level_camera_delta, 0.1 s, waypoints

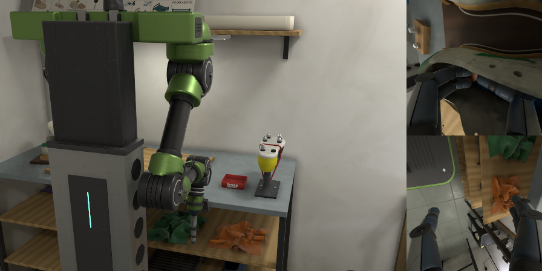R -10 729 1286, 11 93 36, 26 -37 89, 126, tips 0 -75 146, 12 74 147, -12 74 147. L -631 654 1878, -4 88 -47, 8 47 88, 7, tips 0 13 129, 12 -11 131, -12 -12 131. Base. Camera 1498, 0 29 96, 100 -1 0

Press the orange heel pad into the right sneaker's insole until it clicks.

R501500500501500499500t500500500i500500500m500500500 L500500493500500500501t500500500i500500499m500500500 B500501500
